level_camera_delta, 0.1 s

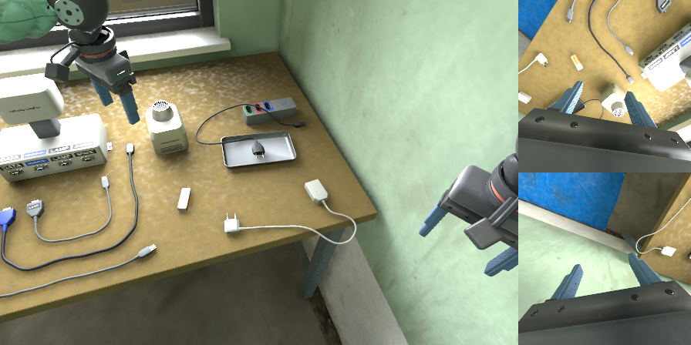R 295 409 206, 0 100 1, -78 0 63, 82. L -265 434 509, 1 100 0, -78 0 62, 76. Camera 684, 3 78 63, 100 -3 0

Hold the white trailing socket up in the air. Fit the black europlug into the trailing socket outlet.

R488512529503521502474 L524507513500518501460
